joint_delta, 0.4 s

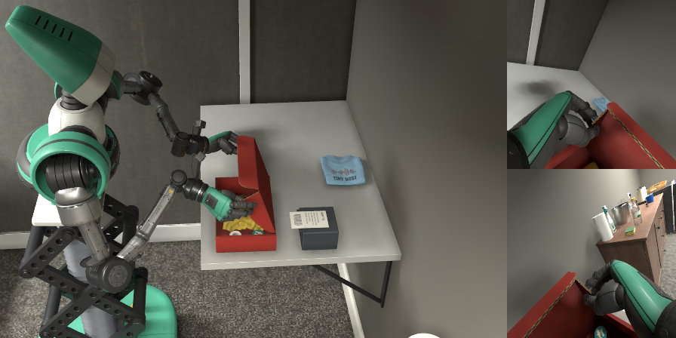R joints 14 20 -45 123 -46 -87 136, 499 -111 178, 88 23 -43, 27 -96 5, 0, tips 17 38 124, 25 54 126, 6 51 125, -10 43 56, -22 42 51. L joints 50 52 -77 127 -18 -90 164, 511 156 177, 84 -33 -43, -39 -92 -6, 1, tips 16 -37 124, 24 -54 126, 7 -52 126, -10 -43 56, -22 -41 51. Torso joints 273. Base. Camera 376 -1496 1381, 8 79 -61, 100 -10 0

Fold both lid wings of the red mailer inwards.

R466524468494440530568499t498512495i495484493m500496498r500499500l500500500 L429500503495398519531499t497488495i497513495m499508496r500501500l500500500 T499 B500500500
